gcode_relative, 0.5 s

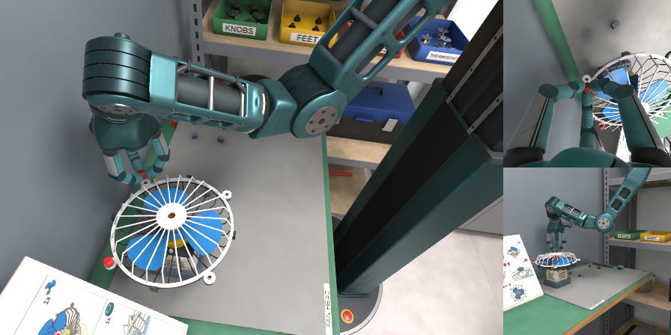R 528 110 166, 0 0 -100, -60 80 0, 9, tips 0 -13 152, 11 7 152, -11 6 153. Base. Camera 362 426 578, -6 -63 -77, -100 0 8

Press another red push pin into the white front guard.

G91 G1 X1.0 Y0.1 Z-10.1 A0.0 B0.0 C0.0 S0.0
